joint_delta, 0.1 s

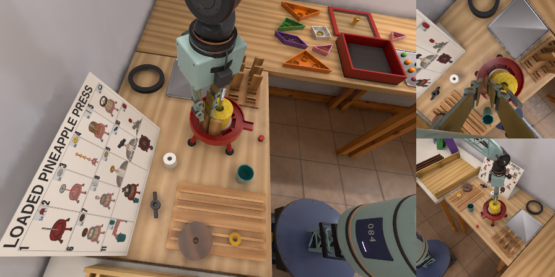R joints 20 35 100 0 45 31, 758 -268 180, 0 0 -100, -77 -63 0, 20. Torso joints 146. Base. Camera 746 74 680, -2 -45 -89, -99 -12 8

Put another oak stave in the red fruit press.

R500495498500506500500 B500500500
